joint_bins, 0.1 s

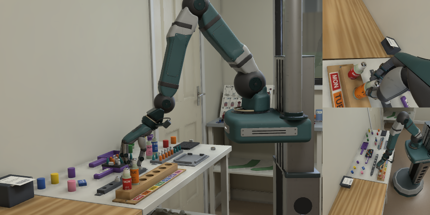R joints -16 29 137 -24 0, 479 134 111, 3 1 -100, 96 27 3, 15, tips 15 30 125, 21 60 126, 4 60 126. Torso joints 736. Base. Camera 244 1611 487, 9 -99 -12, -100 -8 -4

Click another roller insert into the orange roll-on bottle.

128 128 128 128 128 0 128 127 128 128 128 128 128 128 128 128 128 128 128
